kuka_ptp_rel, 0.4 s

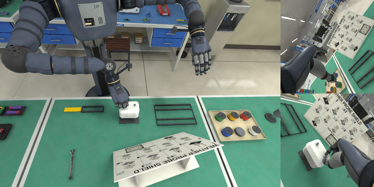R joints 82 22 -102 101 42 -70 85, 548 -8 153, 0 0 -100, 99 12 0, 4, tips 16 33 124, 16 60 126, 6 45 70, -10 42 62, -21 40 56. L joints 108 74 -106 105 77 -34 0, 610 347 347, 42 10 -90, -77 56 -30, 92, tips 15 6 124, 21 -101 125, 4 -100 126, -12 -101 122, -27 -97 106. Torso joints 767. Camera 901 -137 763, -50 32 -80, 45 89 8

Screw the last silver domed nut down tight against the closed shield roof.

R: PTP_REL {A1 -0.02, A2 -0.04, A3 0.00, A4 -0.06, A5 0.00, A6 0.01, A7 -0.02}
R: GRIP(0.2)
R: SET_thumb({thumb_x -10.5, thumb_y 7.4, thumb_z 0.3})
R: SET_index({index_x 10.8, index_y -6.1, index_z -0.5})
L: PTP_REL {A1 -0.01, A2 0.00, A3 -0.01, A4 -0.03, A5 0.04, A6 0.02, A7 -0.05}
L: GRIP(91.2)
